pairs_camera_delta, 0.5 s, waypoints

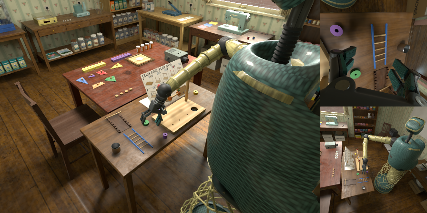R -65 98 1256, -40 82 40, -85 -16 -50, 95. Base. Camera 977, 0 -79 -62

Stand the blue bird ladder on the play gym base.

position x=-60 y=+51 z=-22 rotation rx=-4.2 ry=-0.4 rz=-33.7 | base forward=+0 left=+0 turn_left=+0.0
